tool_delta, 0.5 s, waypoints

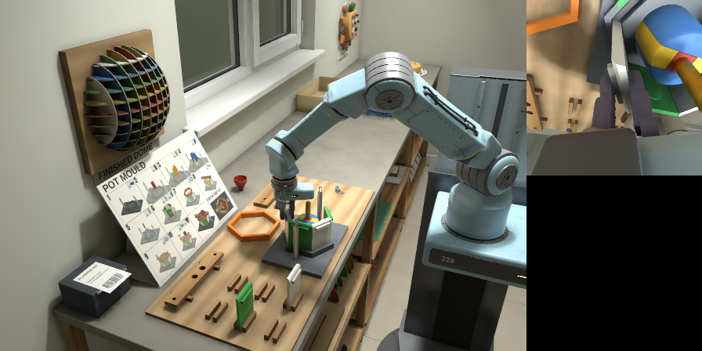R 44 665 1067, 0 100 0, 100 0 8, 14. Base. Camera 784, -1 45 89, 100 2 0

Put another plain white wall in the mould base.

R500499508500500500486 B500500500
